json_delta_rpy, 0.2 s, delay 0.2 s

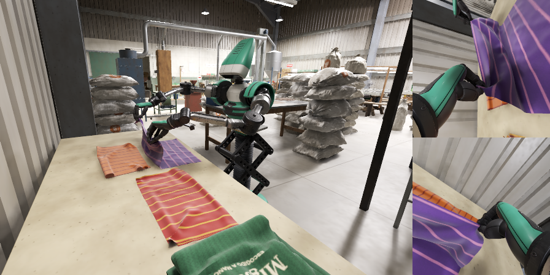R 703 -186 998, 41 10 -91, 91 3 41, 0, tips 12 47 123, 22 48 125, 2 47 126, -12 47 122, -28 49 109. L 704 170 951, 59 -5 -80, -21 95 -22, 0, tips 10 -48 122, 21 -50 126, 4 -54 127, -12 -47 122, -27 -49 110. Base. Camera 945 1134 1268, -47 -83 -29, -87 49 1

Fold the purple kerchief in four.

{"right": {"position": {"x": 0.1, "y": 0.3, "z": -0.1}}, "base": {"forward": -0.4, "left": 0.0, "turn_left": 0.0}}
